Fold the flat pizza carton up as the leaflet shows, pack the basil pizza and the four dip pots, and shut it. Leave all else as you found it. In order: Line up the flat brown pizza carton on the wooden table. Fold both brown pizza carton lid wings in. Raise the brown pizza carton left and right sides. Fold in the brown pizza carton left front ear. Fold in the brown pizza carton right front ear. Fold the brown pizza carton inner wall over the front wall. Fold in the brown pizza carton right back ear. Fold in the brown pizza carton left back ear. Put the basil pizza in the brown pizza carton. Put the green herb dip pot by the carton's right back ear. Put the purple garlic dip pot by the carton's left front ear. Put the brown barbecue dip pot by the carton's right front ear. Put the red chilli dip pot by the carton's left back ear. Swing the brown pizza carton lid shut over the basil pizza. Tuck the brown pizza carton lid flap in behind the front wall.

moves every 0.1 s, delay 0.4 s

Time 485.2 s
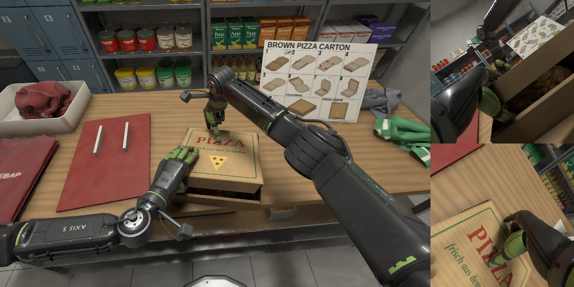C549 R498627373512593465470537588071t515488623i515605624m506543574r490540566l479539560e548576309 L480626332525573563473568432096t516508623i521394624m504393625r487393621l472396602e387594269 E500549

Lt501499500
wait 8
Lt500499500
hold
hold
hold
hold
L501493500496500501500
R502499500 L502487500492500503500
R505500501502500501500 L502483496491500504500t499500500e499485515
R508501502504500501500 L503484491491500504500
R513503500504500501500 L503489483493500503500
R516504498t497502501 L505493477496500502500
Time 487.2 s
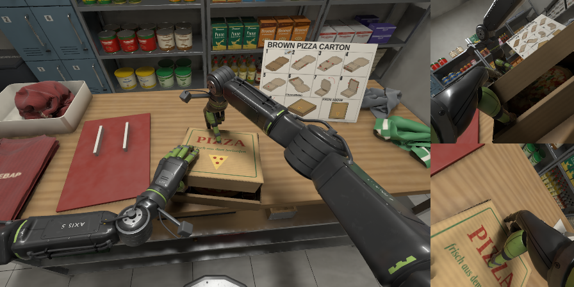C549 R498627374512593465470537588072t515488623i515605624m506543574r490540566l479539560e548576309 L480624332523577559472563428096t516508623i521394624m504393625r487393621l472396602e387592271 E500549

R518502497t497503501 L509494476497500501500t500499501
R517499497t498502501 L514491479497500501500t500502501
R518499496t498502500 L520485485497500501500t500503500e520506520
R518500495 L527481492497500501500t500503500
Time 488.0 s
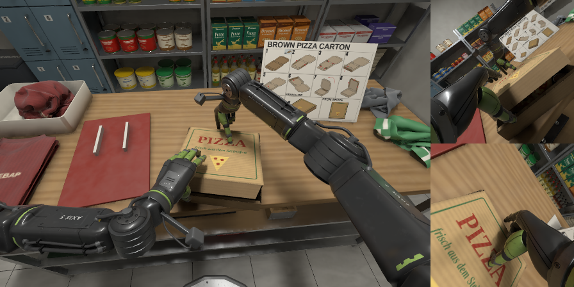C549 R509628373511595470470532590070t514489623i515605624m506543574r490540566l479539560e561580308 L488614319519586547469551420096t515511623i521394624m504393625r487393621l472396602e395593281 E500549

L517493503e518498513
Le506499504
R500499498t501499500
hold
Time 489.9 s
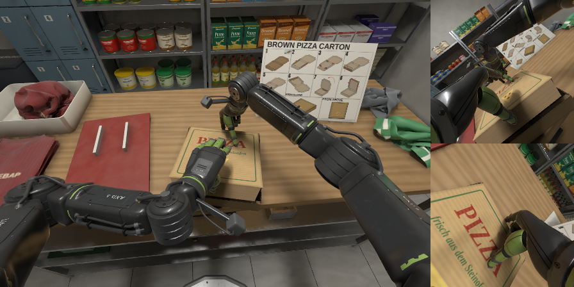C549 R512628371511595470470532590072t516488623i515605624m506543574r490540566l479539560e565582307 L502609322518587547469550419096t515512623i521394624m504393625r487393621l472396602e411595292 E500549

R500500497501500500500 L501506508
R500500497501500500500 L501506508
R500500498502500501500 L501507505500500500500
R500501498503500502500 L501509502t499494502
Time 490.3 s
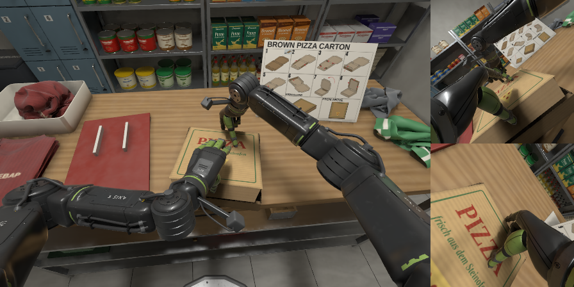C549 R511628370510595472470530591072t515488623i515606623m506543574r490540566l479539560e566583306 L502613325518587547469550419096t515513623i521394624m504393625r487393621l472396602e410596290 E500549

R501501497504500502500i501497501 L500510501500500500500t498492503
R501501497504500501500 L500511500t498490503
R501501497504500501500i501496501 L500511500500500500500t498488504
R500501497504499501500i501495502 L500511501t498487504
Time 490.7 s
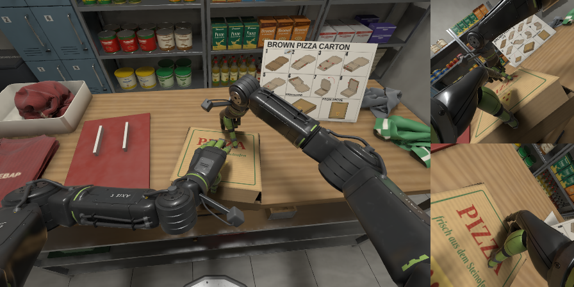C549 R511629370508596475470527592072t515488623i515608623m506543574r490540566l479539560e568584305 L502616327518587546468549419096t516519621i521394624m504393625r487393621l472396602e410597290 E500549

R500501498503499501500 L500508502t498486504e498499500
Ri501494502 Lt498485505e499498501
Ri501493502 Lt499484505
Ri501492502 L499503503502500500500t499483505
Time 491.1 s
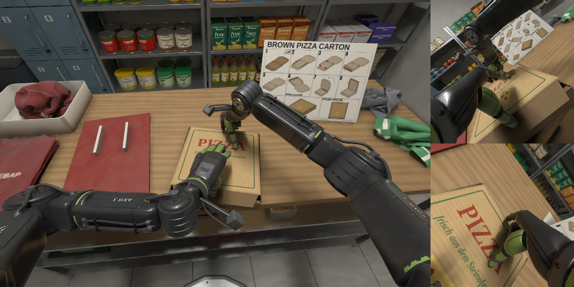C549 R512629370507598481469520593073t515488623i515608622m506543574r490540566l479539560e571586304 L502620326518588544468548418096t516519621i521394624m504393625r487393621l472396602e410598289 E500549

Ri501492502 Lt499482505
Ri501490503 Lt498481505
Ri501489504 L500502504t498481505
Ri502486504 Lt498480505
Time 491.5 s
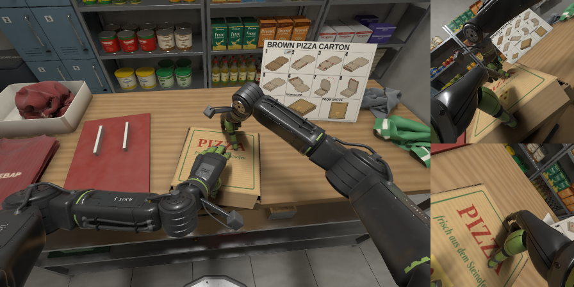C549 R512630370506598482469519593073t515488623i515607623m506543574r490540566l479539560e571587304 L502621326518589543468546418096t515517621i521394624m504393625r487393621l472396602e410597289 E500549

Ri502485505 Lt498480505
Ri502485504 Lt498479505
Lt498478505
R500500496
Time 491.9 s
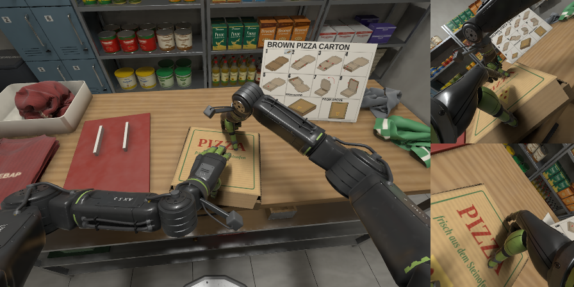C549 R512630370506598482469519593072t515488623i515606623m506543574r490540566l479539560e571587304 L502621326518589543468546417096t516516622i521394624m504393625r487393621l472396602e410597289 E500549

Lt498477505
Lt498477505
Lt498476505
hold
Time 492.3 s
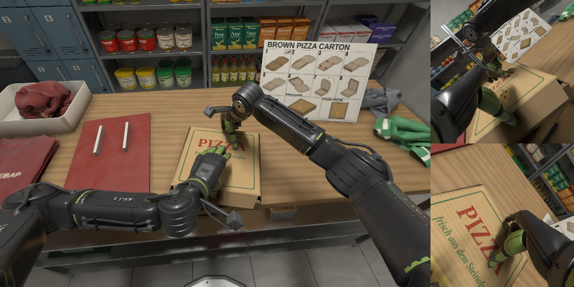C549 R512629370506598482469519593071t515488623i515605624m506543574r490540566l479539560e572587303 L502621326518589542468546417096t516515622i521394624m504393625r487393621l472396602e410597289 E500549

Lt498476505
Lt498475505
hold
Ri503486503 Lt498474505
hold
Ri503486504 Lt498474505
Lt498473505
hold
Lt498473505
Lt498473505
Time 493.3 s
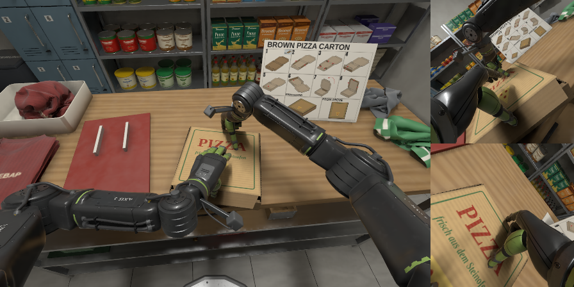C549 R512630370506598482470519593071t515488623i515605623m506543574r490540566l479539560e572587303 L502621326518589542468546417096t515514622i521394624m504393625r487393621l472396602e410597289 E500549

Lt498473505
Lt498473505
hold
hold
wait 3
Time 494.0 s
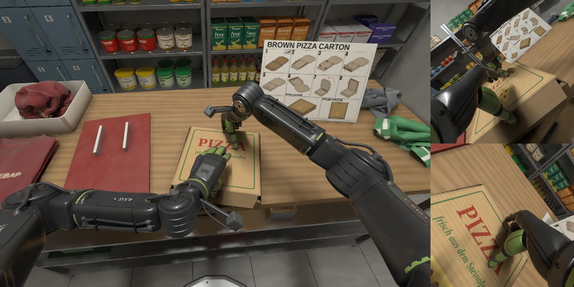C549 R512629371506598482470519594072t515488623i515606623m506543574r490540566l479539560e572587304 L502621326518589542468546417096t515512623i521394624m504393625r487393621l472396602e410597289 E500549

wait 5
Lt498474504
Lt498475504
Ri503485504
hold
R499500497499499500500 L499500503
R501500498498500500500 L499498499504501500500t498476504
R502499499497501499500 L499498495
R503498500496501499500 L498497493503502500500t497480503
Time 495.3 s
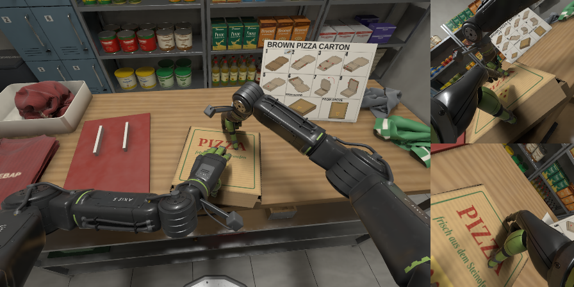C549 R512629371506598483470519594072t515488623i515606623m506543574r490540566l479539560e572587303 L502621326518589542468546417096t515512623i521394624m504393625r487393621l472396602e409597289 E500549

R502498500496500499500 L498498490t498484502
R502498499495500499500 L499500488501501500500t498490501
R500498498496500499500 L499501489t498496501
Ri500492501 L500500494500500500500t499501500
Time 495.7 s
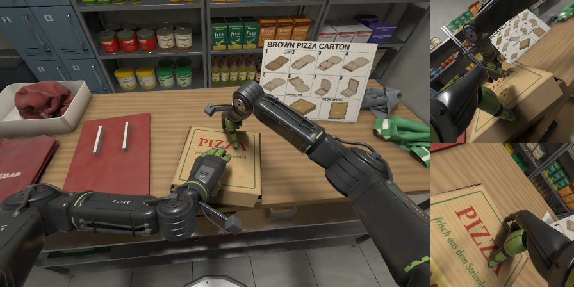C549 R513629371507598480472521594071t515488623i517603624m506543574r490540566l479539560e570586304 L502621323518588543466547418095t515504625i521394624m504393625r487393621l472396602e409598288 E500549

Lt499505499
Ri500496500 Lt500508498
Ri500497501 L500499499t501510498
Lt501511498
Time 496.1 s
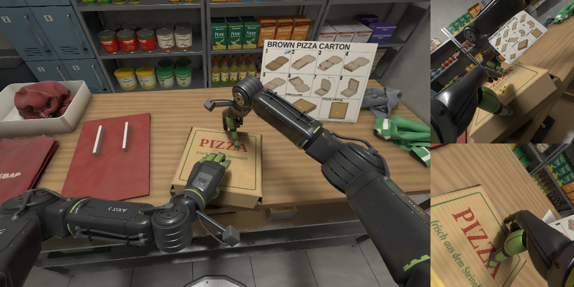C549 R513629371508597475472526593067t515488623i517596626m506543574r490540566l479539560e568584305 L501621319518588543465547419086t513495627i521394624m504393625r487393621l472396602e408599286 E500549

Rt500499500i499497501 Lt502509498
Ri499497500 L499499498
Ri500498500 Lt501503499
Ri500499500
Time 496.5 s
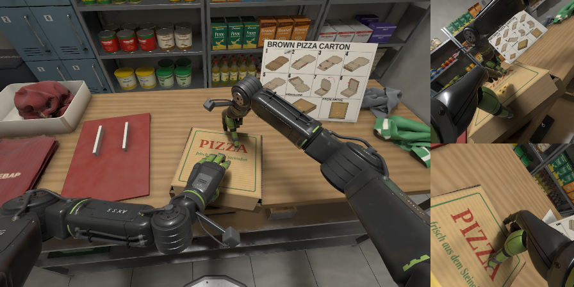C549 R513629371508596475472527592066t515489623i517595626m506543574r490540566l479539560e568584305 L501621319518588543465547419096t514504625i521394624m504393625r487393621l472396602e408599286 E500549

hold
hold
Ri500499500
hold
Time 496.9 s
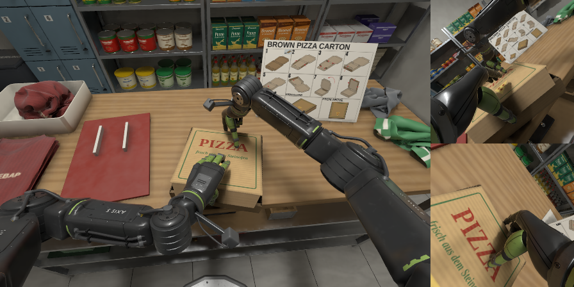C549 R513629371508596475472527592067t515488623i516595626m506543574r490540566l479539560e568584305 L501621319518588543465547419096t515512623i521394624m504393625r487393621l472396602e408599286 E500549

hold
hold
hold
hold
Ri499500500
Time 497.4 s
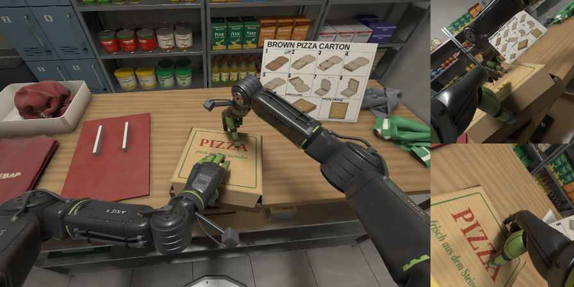C549 R513629371508596475472527592067t515488623i516596626m506543574r490540566l479539560e568584305 L501621319518588543465547419096t515512623i521394624m504393625r487393621l472396602e408599286 E500549

hold
hold
Ri500506499
Ri501509498
hold
Ri500504499
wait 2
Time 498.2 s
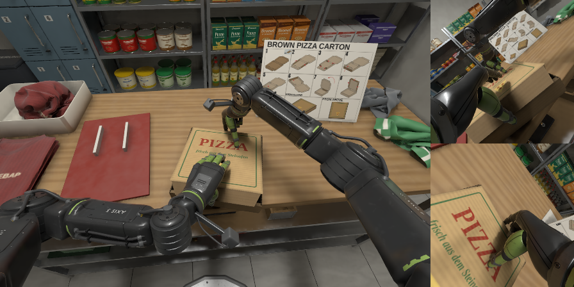C549 R513629371508596475472527592070t515488623i515601625m506543574r490540566l479539560e568584305 L501621319518588543465547419096t515512623i521394624m504393625r487393621l472396602e408599286 E500549

hold
hold
hold
Rt499500500
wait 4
Rt500501500
hold
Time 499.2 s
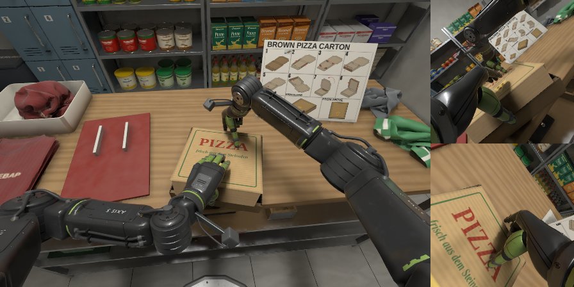C549 R513629371508596474472527592072t515488623i515605624m506543574r490540566l479539560e568584305 L501621319518588543465547419096t515512623i521394624m504393625r487393621l472396602e408599286 E500549

hold
hold
hold
Rt501501500
hold
Rt501502500
Rt501503501
Rt501504501
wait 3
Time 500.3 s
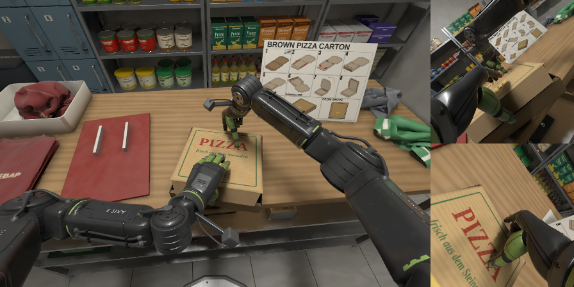C549 R513629371508596474472527592070t515489623i515605624m506543574r490540566l479539560e568584305 L501621319518588543465547419096t515512623i521394624m504393625r487393621l472396602e408599286 E500549

Rt500501500
hold
hold
hold
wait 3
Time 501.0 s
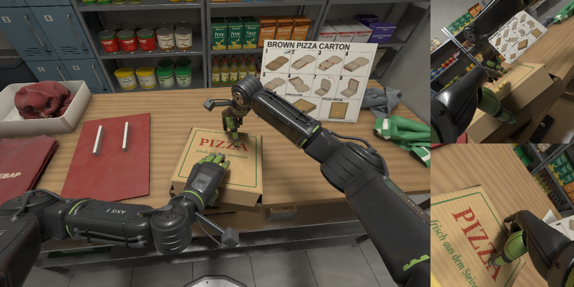C549 R513629371508596474472527592068t515492623i515605624m506543574r490540566l479539560e568584305 L501621319518588543465547419096t515512623i521394624m504393625r487393621l472396602e408599286 E500549

hold
hold
Rt499500500
hold
Rt499501500
Rt500501500
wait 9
R500498500499500499500 L501491499502501499500
R500498500497501499500 L501483500504501498500
R499497500 L501481501505501498500
R499498499498501500500t501500500 L501484502504501499500e498492506
Rt500498501 L501490506503501499500
Rt500496500 L502497509502501499500
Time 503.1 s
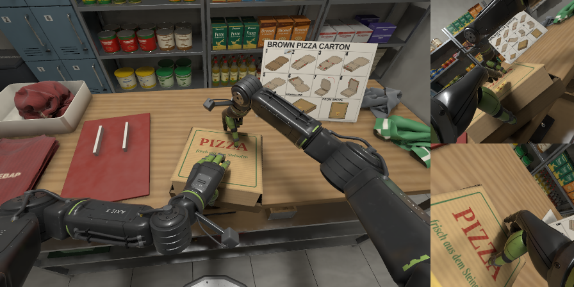C549 R513628371509596473473528592067t515492623i515605624m506543574r490540566l479539560e567583306 L501619319520587545465549420096t515512623i521394624m504393625r487393621l472396602e407599286 E500549

R500499498 L502502509
Rt500497500 L501504507
R500499498 L501504507
R500499498 L501504508t499496501
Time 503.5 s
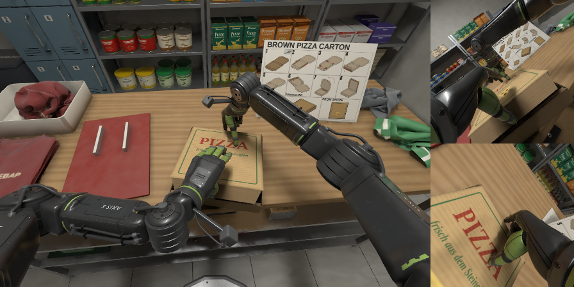C549 R513628371508595470474531592068t515491624i515605624m506543574r490540566l479539560e566583306 L502614321522584549465554423096t515512623i521394624m504393625r487393621l472396602e407597288 E500549

R500499497 L502504508
L502503507t499494502
L501501504t499493502
L501500502t498491503
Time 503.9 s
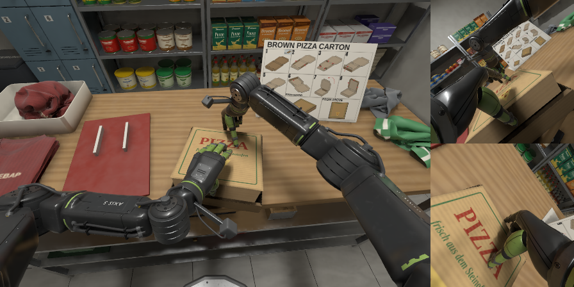C549 R513628371508595471474531592072t515487623i515605624m506543574r490540566l479539560e566583306 L502616325522584549465554423096t516516622i521394624m504393625r487393621l472396602e407596288 E500549

Lt498490503
Ri501499501 Lt498489503
hold
Ri502497501 Lt498490503
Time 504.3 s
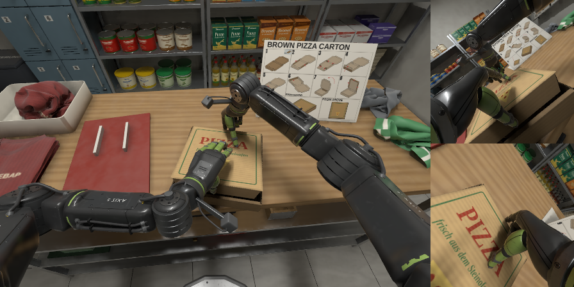C549 R513628370508595471474531592073t515487623i515607623m506543574r490540566l479539560e566583306 L503617327522585549465553423096t516517621i521394624m504393625r487393621l472396602e407596288 E500549

R500499498 Lt498491502
R500499498500500500500i502495502 Lt499490502
Ri501495502
hold
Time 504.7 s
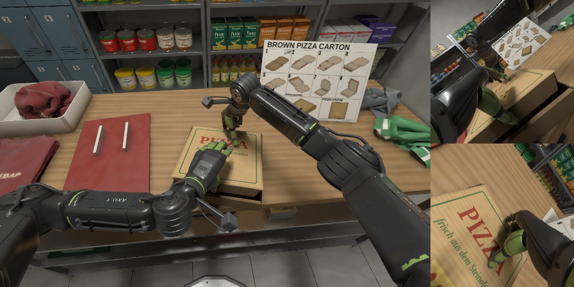C549 R513628371508595471474531592074t515487622i515608623m506543574r490540566l479539560e566583306 L503617327522585548465553423096t515513622i521394624m504393625r487393621l472396602e407596288 E500549

Ri501494502 Lt499492502
Ri501493503 Lt499494501
R500499498501500500500 L500501500t499495501
R500500497503500501500i501493503 L500505500t499496500
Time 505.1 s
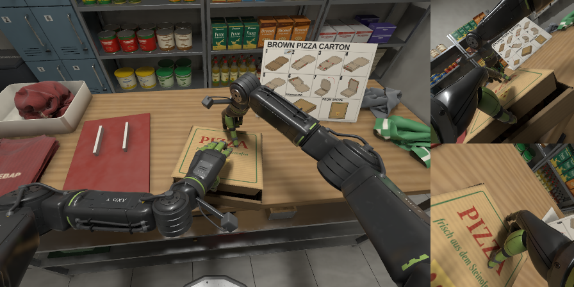C549 R513628370508595471475531592074t515487622i515608623m506543574r490540566l479539560e566583306 L503617327522585548465553423096t515511623i521394624m504393625r487393621l472396602e407596288 E500549

R500502496505499502500i501492503 L501509500
R501502496506499502500 L501509499500500501500
R501502497504500501500 L501506497t499496501
R501501499503500501500i501492503 L500502494500500500500
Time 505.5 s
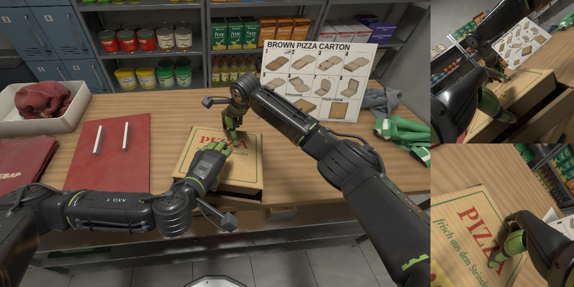C549 R513628370508596472475529592073t515487622i515608623m506543574r490540566l479539560e567584305 L503618327522585548465553423096t515511623i521394624m504393625r487393621l472396602e407597287 E500549

R501501501e503498501 L499498492499500500500e500498501
R502501502t499503501 L499497490498500501500
R502500502i501495501 L500497491498500501500
Ri500497501 Lt500502500
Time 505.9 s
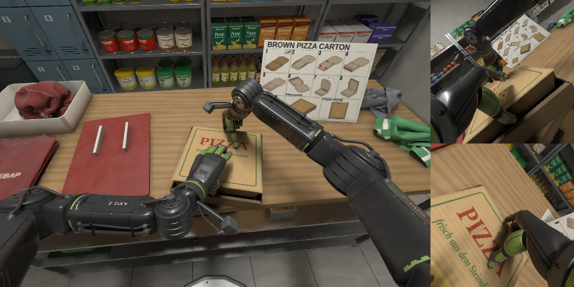C549 R513629370506597478474522594073t516486622i516606624m506543574r490540566l479539560e570586304 L503621326522585548465552423096t515511622i521394624m504393625r487393621l472396602e407598286 E500549

Rt499505501i500498500 Lt501504500
Ri500499500 Lt501505500
R501500499t499504501
Rt499501500i499501499 Lt500501500
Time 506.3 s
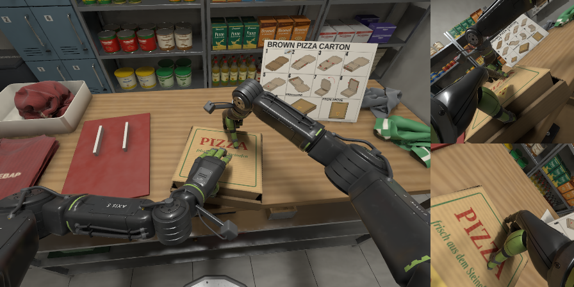C549 R513629372506598479474522594072t516486622i516602625m506543574r490540566l479539560e570585304 L502620323521587546465550421096t514507623i521394624m504393625r487393621l472396602e407598287 E500549

Rt499498499i499504499
Rt499496498i499505498
Rt499497499i500505498
hold
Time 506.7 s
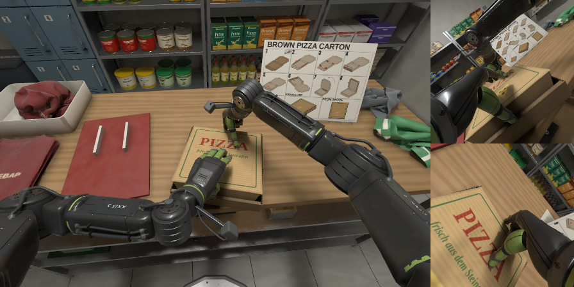C549 R513629372506598479474521594069t515488622i516600626m506543574r490540566l479539560e571585304 L502620323521587546464550421096t515512623i521394624m504393625r487393621l472396602e407598287 E500549

Ri500505498
hold
Ri500506498
Ri500504499
Rt501500500
hold
Rt501500500 L498499495496500502500
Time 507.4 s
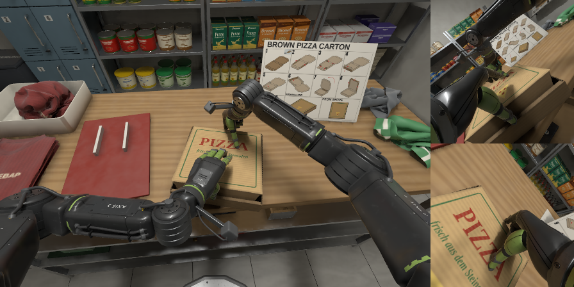C549 R513629372506598479474522594073t514484621i515602625m506543574r490540566l479539560e571585304 L502620323521587546464550421096t515512623i521394624m504393625r487393621l472396602e407598287 E500549

L494499487490500505500
L491500481486500507500
L491502480485500507500
Rt501499500 L492506482486500506500
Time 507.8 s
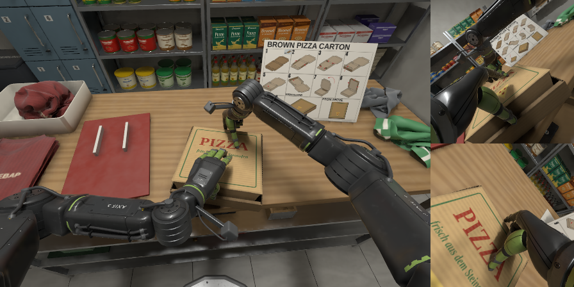C549 R513629372506598479474522594075t514484620i515606624m506543574r490540566l479539560e571585304 L502621323520587545464549421096t515512623i521394624m504393625r487393621l472396602e407598287 E500549

L494508486489500505500e501496504
L497510491493500503500e500498502
Rt501500500 L499510495496500502500
L500511498
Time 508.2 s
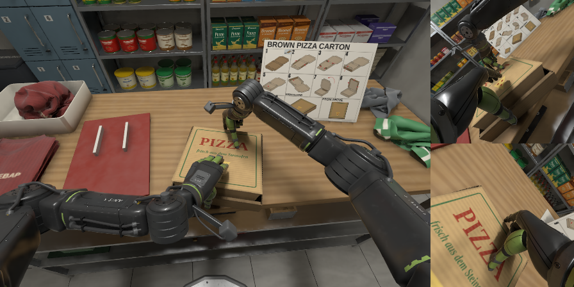C549 R513629372506598479474521594075t514484620i515606624m506543574r490540566l479539560e571585304 L498622315512596527461529413096t515512623i521394624m504393625r487393621l472396602e407596289 E500549

Rt500503502 L500511499498500501500
Rt500504502 L500511499498500501500
Rt500503502 L500510499498500501500m500501501
L500508499498500501500
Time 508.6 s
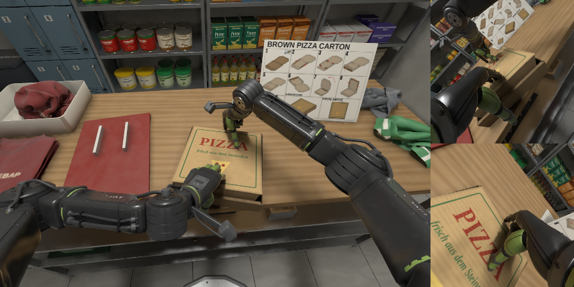C549 R513629372506598479474521594076t515483620i515606624m506543574r490540566l479539560e571585304 L497626311508598518460519411096t515512623i521394624m504392625r487393621l472396602e407596289 E500549

Lm500502501
hold
Lm500502500
hold
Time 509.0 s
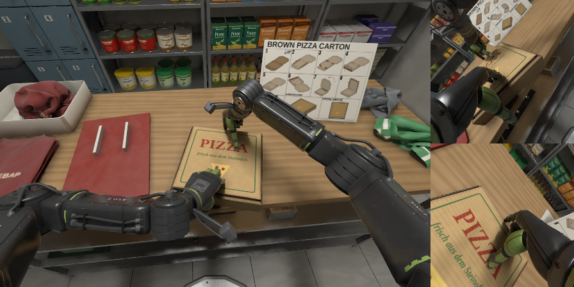C549 R513629372506598479474521594072t515487623i515606624m506543574r490540566l479539560e571585304 L497631311507599515459516410096t515512623i521394624m504393625r487393621l472396602e407597288 E500549

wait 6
R502486501 L502495500504500498500
R504473502 L504491501509500496500
R505466503 L504489501511500495500m500499500
R506468501501499500500 L505490501510500496500
R510469497503499500500 L508492504509500496500
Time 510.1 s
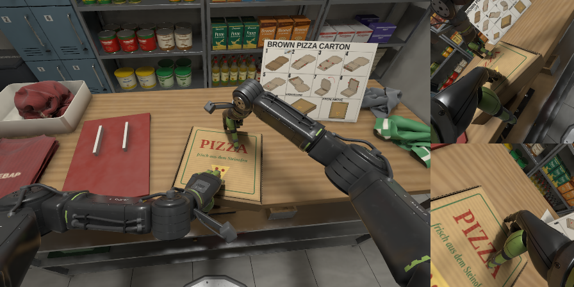C549 R513629372506598479474522594072t515487623i515606624m506543574r490540566l479539560e571584305 L497631311507599515459516410096t515512623i521394624m504394625r487393621l472396602e407597288 E500549

R514471492504500501500 L511496506509500496500e506503500
R518471488505500502500 L513499507509500496500e508505500
R519472485506500502500 L515501507508500496500e510507500
R520473483506500502500 L516502507508500496500e511508500
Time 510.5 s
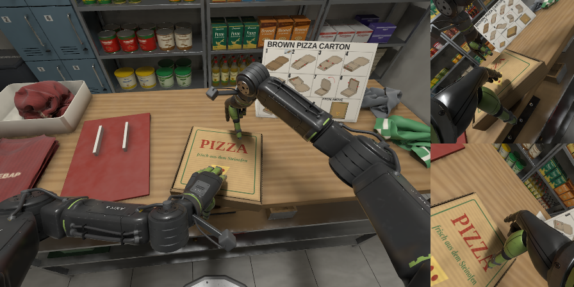C549 R516615373506598481473520594072t515487623i515606624m506543574r490540566l479539560e574579306 L499627313513595529461532414096t515512623i521394624m504394626r487393621l472396602e408599286 E500549

R518474485506500502500 L514501507508500497500
R511484490 L508501505
R504494496 L503500501
hold
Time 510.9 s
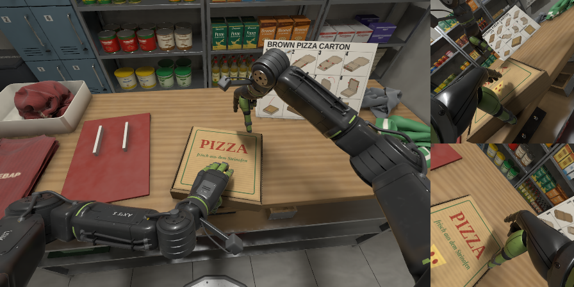C549 R523604368503599489473511596072t515487623i515606624m506543574r490540566l479539560e585577302 L505627317518590540463544418096t515512623i521394624m504394626r487393621l472396602e411602286 E500549

hold
hold
hold
L499499499
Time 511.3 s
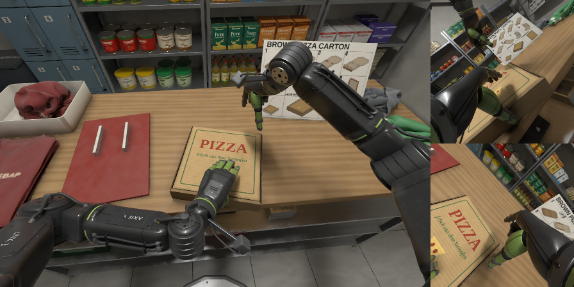C549 R527598365502600494473507596072t515487623i515606624m506543574r490540566l479539560e589577301 L508628319520587545464549421096t515512623i521394624m504394626r487393621l472396602e413603286 E500549

R498499499
hold
hold
hold
R504496490502500500500 L501499501
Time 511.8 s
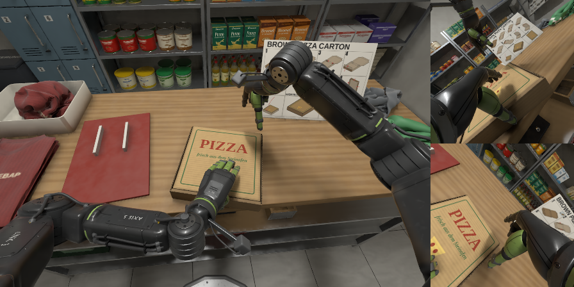C549 R527599365502600493473507596072t515487623i515606624m506543574r490540566l479539560e588577301 L508628319520587545464549421096t515512623i521394624m504394626r487393621l472396602e413603286 E500549

R508493481504500501500 L502500504
R510492479505500501500 L503500505
R508493482504500501500 L503499506
R504496488502500501500 L501499507
